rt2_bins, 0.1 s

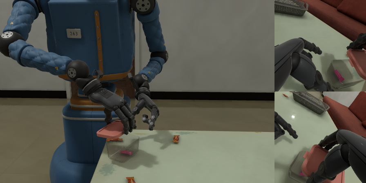R 523 187 115, -10 18 -98, 49 87 11, 79, tips 17 -3 125, 28 93 127, 6 93 125, -17 93 121. L 433 249 78, 67 -41 -62, -47 -88 8, 63, tips 17 8 124, 28 -100 125, 6 -44 75, -13 -40 66. Camera 1277 289 436, -96 -6 -27, -6 100 -1

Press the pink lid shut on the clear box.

0 128 128 128 129 128 128 84 128 128 128 128 128 128 128 128 128 128 128 128 129 127 121 128 128 128 89 128 128 128 128 128 128 128 128 128 128 128 128
